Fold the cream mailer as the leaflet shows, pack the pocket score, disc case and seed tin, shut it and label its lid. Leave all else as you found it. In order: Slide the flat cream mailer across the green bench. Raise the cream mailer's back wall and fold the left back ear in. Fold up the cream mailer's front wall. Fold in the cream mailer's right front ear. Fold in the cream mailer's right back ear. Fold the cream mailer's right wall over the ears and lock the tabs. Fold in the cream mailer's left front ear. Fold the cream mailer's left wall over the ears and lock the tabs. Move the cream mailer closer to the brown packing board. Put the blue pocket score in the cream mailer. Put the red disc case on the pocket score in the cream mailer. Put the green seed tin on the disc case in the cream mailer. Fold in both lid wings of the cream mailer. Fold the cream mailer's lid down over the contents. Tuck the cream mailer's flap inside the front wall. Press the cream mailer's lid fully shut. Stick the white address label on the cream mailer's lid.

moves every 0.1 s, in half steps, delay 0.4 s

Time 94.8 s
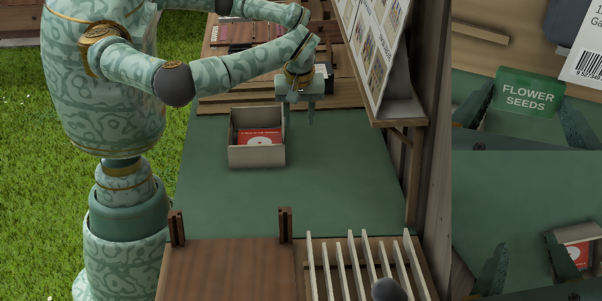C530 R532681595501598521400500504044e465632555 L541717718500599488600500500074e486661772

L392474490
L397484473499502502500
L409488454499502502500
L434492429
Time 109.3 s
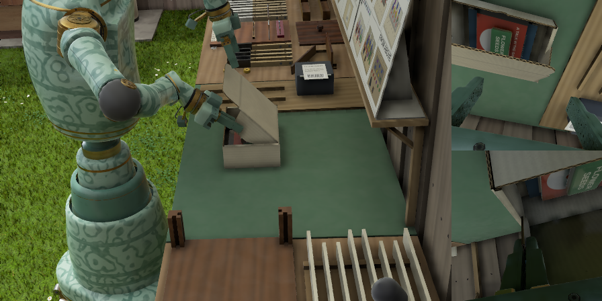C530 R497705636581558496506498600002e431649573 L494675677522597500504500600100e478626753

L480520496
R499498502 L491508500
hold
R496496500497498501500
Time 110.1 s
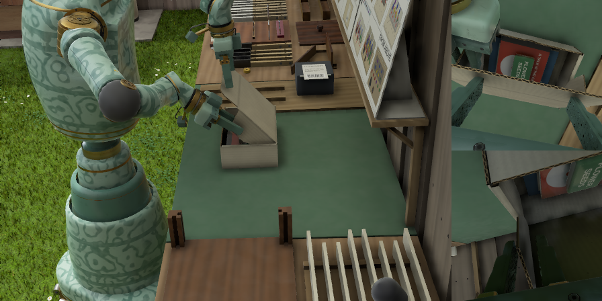C530 R497705636582557496506498600024e431649573 L489681663509600500504500600100e474631735

R492488446481470515500 L477526501
R502494440481468515476 L458552503
R515494451482468513500 L451564503
R527494467482470513500 L453568503e502546505
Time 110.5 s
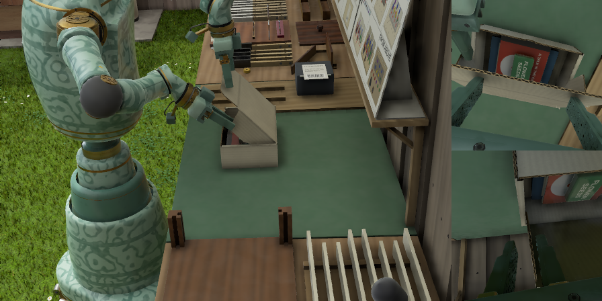C530 R491700632577564503488509599024e423644569 L489681663509600500504500600100e474631735

R541496490481470515500 L458572503
R554496508481470515500 L463574501
R562496519481470515500 L471570503
R560496523481470515500e585474527 L476564503
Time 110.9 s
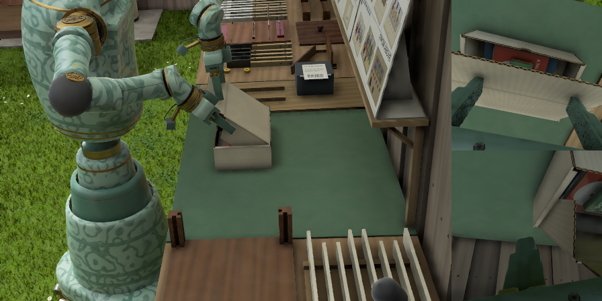C530 R492699621568573510465520591000e407640565 L481692663509600500504500600100e475635736

R554498531480468512500e582472532 L480558503
R546504538480468512500 L484548501
R530512545481470515500 L491528500
R519518551481470515500
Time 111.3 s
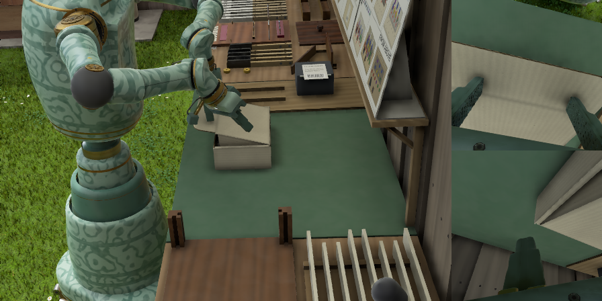C530 R504698623556582514443526578000e419637567 L474707664509600500504500600100e474646736

R511522556482470513500
R506524557482470513500 L499500502
R504526561482470513500
R506526562482470513500
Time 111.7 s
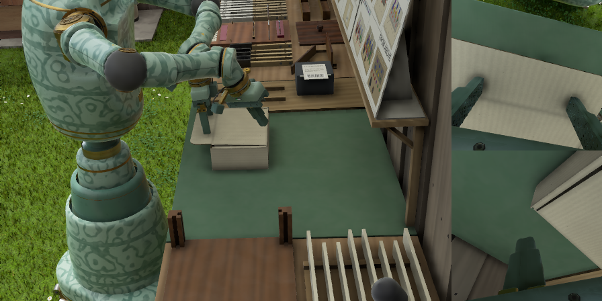C530 R514700634542590513421529555000e440631578 L471716664509600500504500600100e473652736

R506524562481470515500
R506524562481470515500
R506526562482470513500
R505526559485474512500e546506576
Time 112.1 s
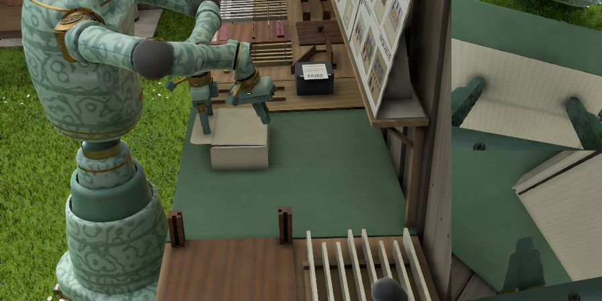C530 R515705645532594509410527534000e451631586 L471716664509600500504500600100e473652736

R503532545489484508500
R500536525496494503500
R500524509
R499508502
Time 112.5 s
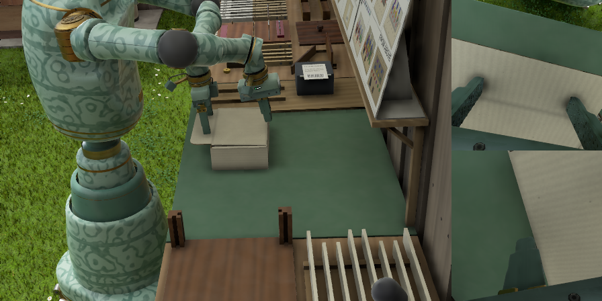C530 R516711659520598501402519510000e463632602 L471716664509600500504500600100e473652736

hold
hold
hold
hold
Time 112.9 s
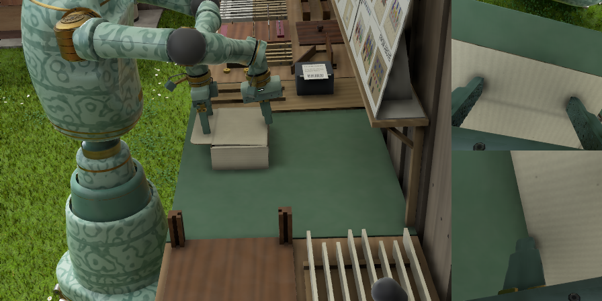C530 R517716663517598499402517504000e468634610 L471716664509600500504500600100e473652736

L501500498
L503502499
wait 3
R497492501
R493480501
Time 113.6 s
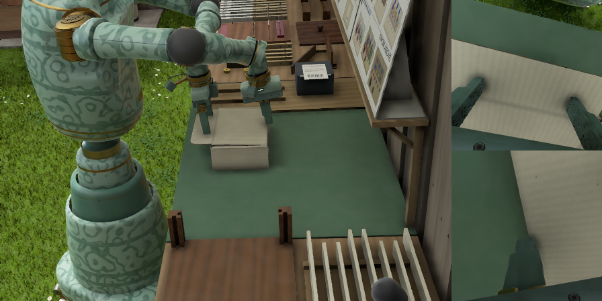C530 R517716663517598499402517504000e468634610 L471716664509600500504500600100e473652736

R471482496501504498500 L500498500
R447494493
R460510495500504500500
R485524499 L494500499
R497520501 L470500502500504500500
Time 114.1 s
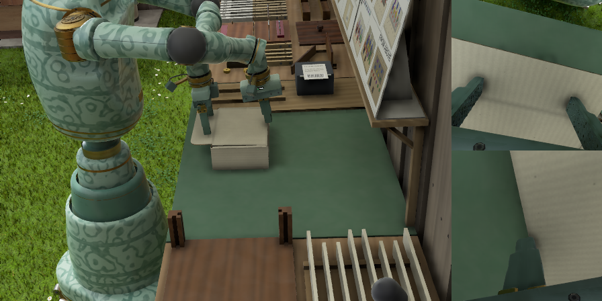C530 R516714664517599499402517504000e467633610 L472716664509600500504500600100e473652736

L447500502500506500500
L459500501
hold
hold
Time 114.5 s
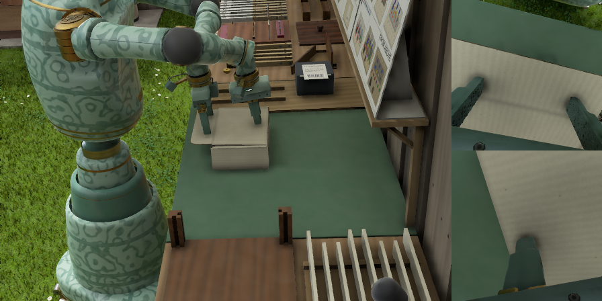C530 R509716663518598499402518507000e466633606 L470716664509600500504500600100e473652736

hold
R500510500 L495514502499500497500
R502512501 L487530502499500493500
L487538502499500493500e493528496
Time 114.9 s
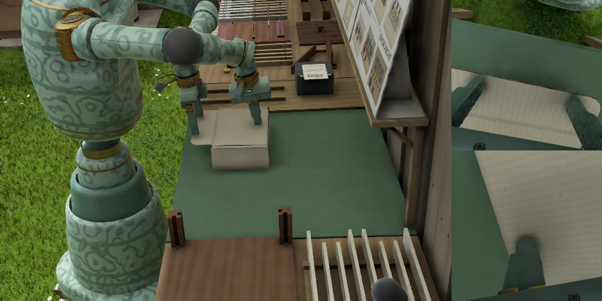C530 R509716663518598499402518507000e466633606 L463716664509600499507500600100e473652735

L492540503500500496500
L495542502
L497542501
L497540501
